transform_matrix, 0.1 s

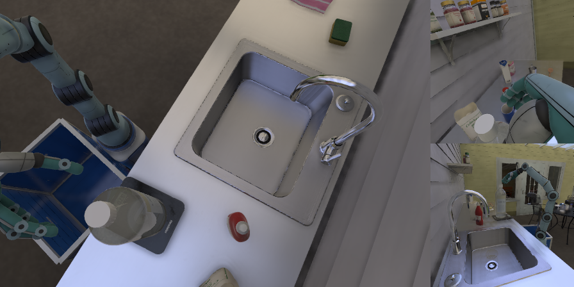R 97 -445 465, 32 -67 -67, -90 -43 0, 94, tips 18 0 148, 25 112 149, 5 111 149, -15 112 145, -33 113 127. Camera 250 -680 944, 22 18 -96, 65 -76 1
matrix: 0.290 -0.903 0.318 0.097 -0.607 -0.430 -0.668 -0.445 0.740 0.001 -0.673 0.465; gripper: 0.094; thumb: 0.018 0.000 0.148; index: 0.025 0.112 0.149; middle: 0.005 0.111 0.149; ring: -0.015 0.112 0.145; little: -0.033 0.113 0.127

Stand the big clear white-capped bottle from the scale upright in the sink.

matrix: 0.284 -0.908 0.310 0.086 -0.609 -0.420 -0.673 -0.455 0.741 0.003 -0.672 0.465; thumb: 0.018 0.001 0.148; ring: -0.015 0.113 0.145
